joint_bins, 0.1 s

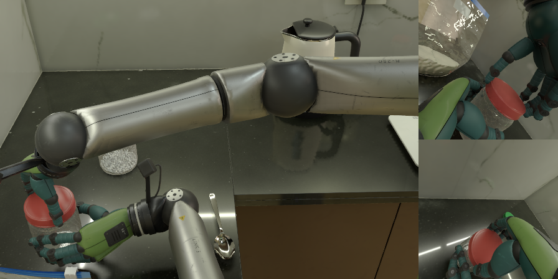R joints 80 -14 -87 44 43 -75 76, 681 137 124, 1 0 -100, 98 -21 1, 76, tips 17 8 126, 22 98 126, 3 101 125, -13 95 122, -28 96 107. L joints 33 -4 -42 61 -62 -87 172, 683 127 69, 96 20 -21, 20 -98 -1, 84, tips 15 0 125, 21 -102 125, 4 -96 126, -13 -95 122, -27 -95 107. Camera 119 433 689, 47 -65 -60, -81 -59 0

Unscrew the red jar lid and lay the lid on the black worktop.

127 140 130 141 137 146 94 163 128 128 128 128 128 128 128 128 128 128 128 128 128 128 128 128 128 128 128 128 128 128 183 128 128 128 128 128 128 128 128 128 128 128 128 128 128 128
